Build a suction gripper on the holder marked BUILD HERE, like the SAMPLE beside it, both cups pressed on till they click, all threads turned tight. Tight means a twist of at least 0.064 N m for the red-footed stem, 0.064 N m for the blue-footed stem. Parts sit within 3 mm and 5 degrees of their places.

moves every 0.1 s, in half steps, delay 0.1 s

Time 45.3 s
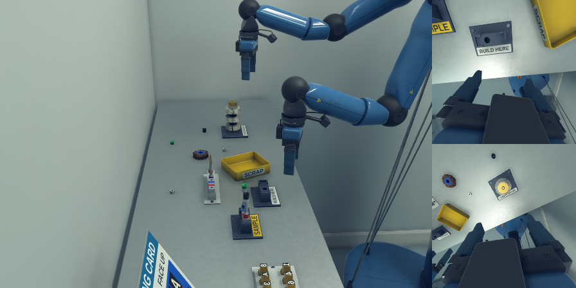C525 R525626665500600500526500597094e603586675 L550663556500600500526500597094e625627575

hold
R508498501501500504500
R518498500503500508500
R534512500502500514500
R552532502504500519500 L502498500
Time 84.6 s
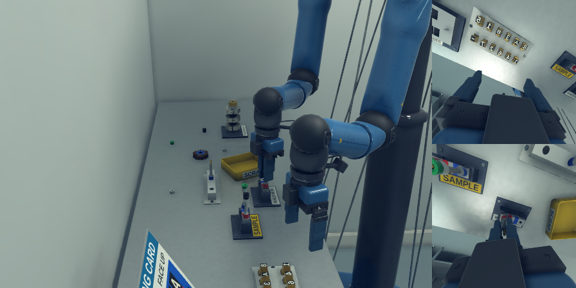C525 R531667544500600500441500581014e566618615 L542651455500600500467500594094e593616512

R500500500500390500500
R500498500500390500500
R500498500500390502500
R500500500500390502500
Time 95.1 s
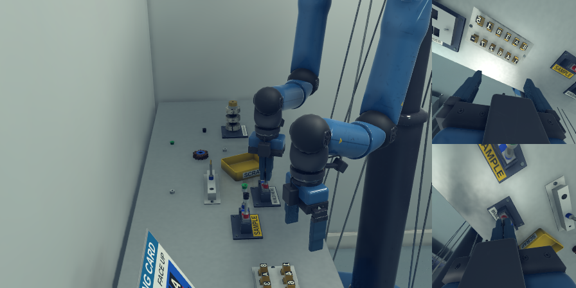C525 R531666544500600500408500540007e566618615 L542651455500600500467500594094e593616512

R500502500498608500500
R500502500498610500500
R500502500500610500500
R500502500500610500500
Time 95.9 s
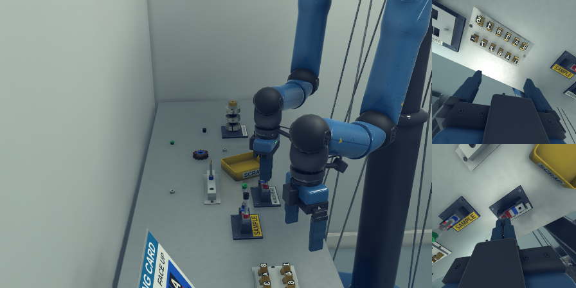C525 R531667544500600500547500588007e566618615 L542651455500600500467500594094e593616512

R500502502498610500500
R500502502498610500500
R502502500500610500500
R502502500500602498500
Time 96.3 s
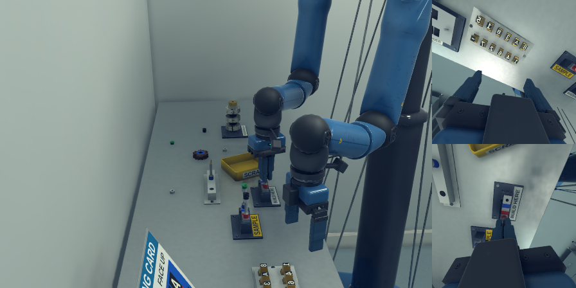C525 R531667544500600499597500525007e566618615 L542651455500600500467500594094e593616512

R500502500500564498500
R500502500500524500500
hold
hold
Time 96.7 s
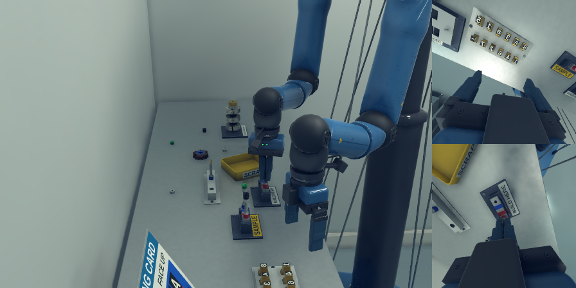C525 R531667544500600500597500476007e566618615 L541651455500600500467500594094e593616512

R502502502500498500515
hold
hold
R500500500
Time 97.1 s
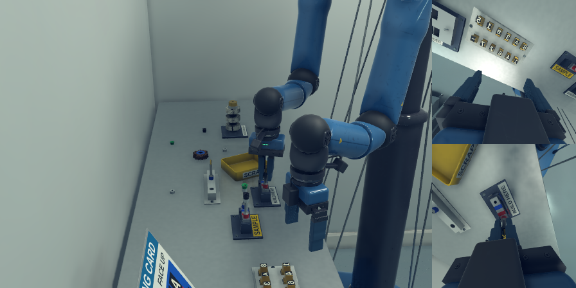C525 R531667544500600500597500476019e566618615 L541651455500600500467500594094e593616512

hold
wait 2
R500488500500484500500
R500474500500466500500
R500458500500444500500
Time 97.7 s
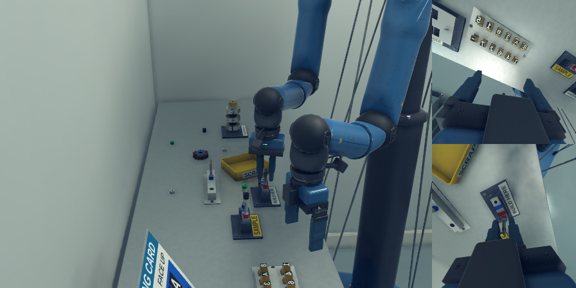C525 R531666544500600500598500481022e566618615 L542651455500600500467500594094e593616512

R498450502500424500500
R480456512500414500500
R461468521502410500500
R450480528502408500500
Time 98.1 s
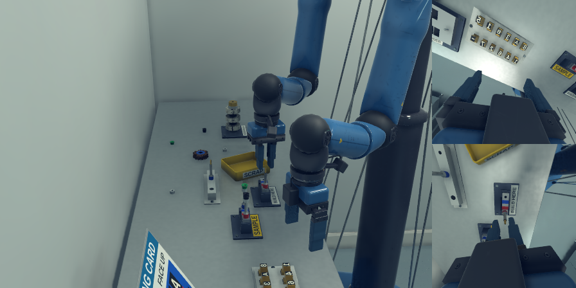C525 R529657545500600499595500533022e565617614 L542651455500600500467500594094e593616512

R446490530500410500500
R444496531500410500500
R446498531500408500500
R446500531502408502500
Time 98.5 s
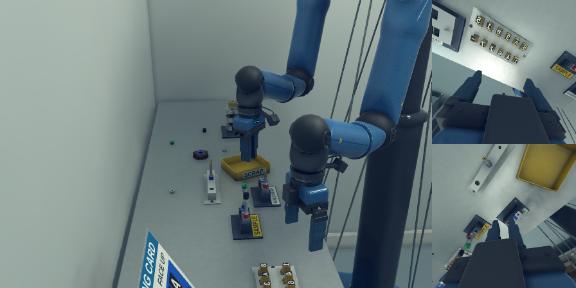C525 R517654552500600499552500585022e562617615 L541651455500600500467500594094e593616512

R446504530502408502500
R446506530500408500500
R446506530500410500500
R446508530500410502500
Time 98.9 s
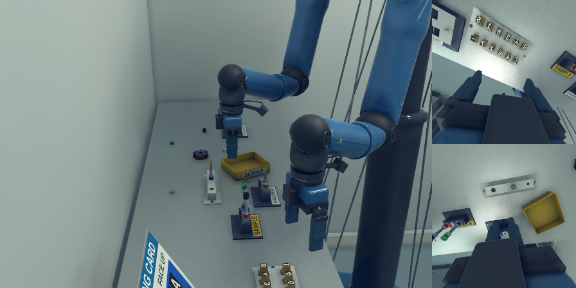C525 R505654558500600500486500599022e558616615 L542651455500600500467500594094e593616512

R450512530500414502500
R459514525502424500500
R465514520502436502500
R476514511500454502500
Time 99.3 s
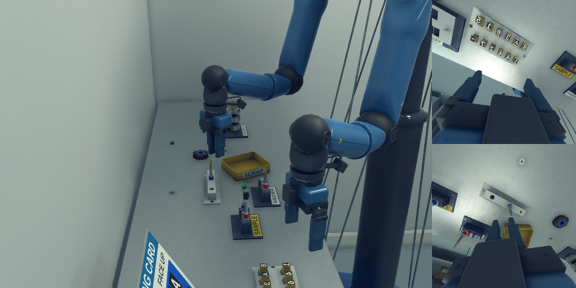C525 R495657565500600500430500572022e553615616 L541651455500600500467500594094e593616512

R487512506500470500500
R496506503500486500500
hold
hold
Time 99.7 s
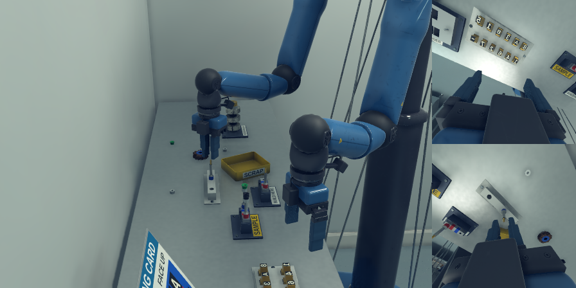C525 R491659566500600500415500552022e552615616 L541651455500600500467500594094e593616512

hold
hold
R502514500
R502530500
R502544500
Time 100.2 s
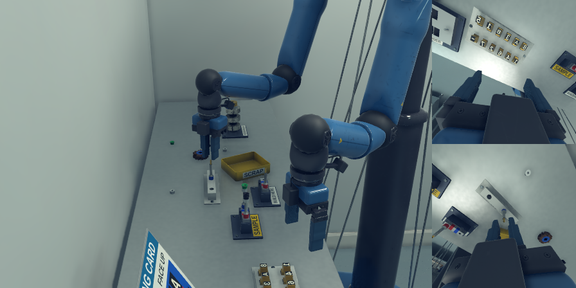C525 R491661566500600500415500552022e553615616 L542651455500600500467500594094e593616512

R500550500
R500542500
R500528500
R500514500
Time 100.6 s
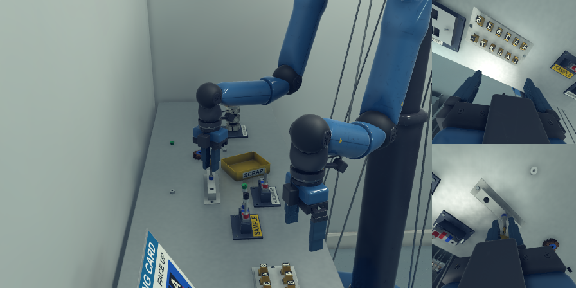C525 R491671566500600500415500552022e553616617 L541651455500600500467500594094e593616512

hold
hold
hold
R500498500500498500478
hold
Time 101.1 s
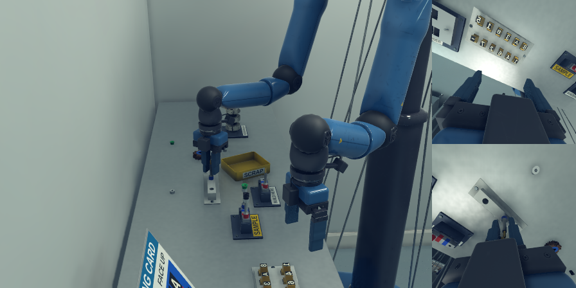C525 R491672566500600500415500552022e553616617 L542651455500600500467500594094e593616512

hold
hold
hold
hold
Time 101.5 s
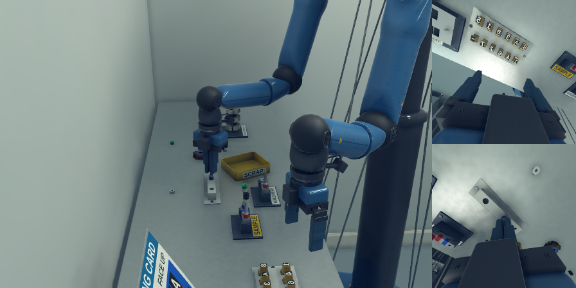C525 R491672566500600500414500551007e553616617 L541651455500600500467500594094e593616512

hold
R502484500500496500500
R506470499500488500500
R521466497500460500500
R535470492502432500500
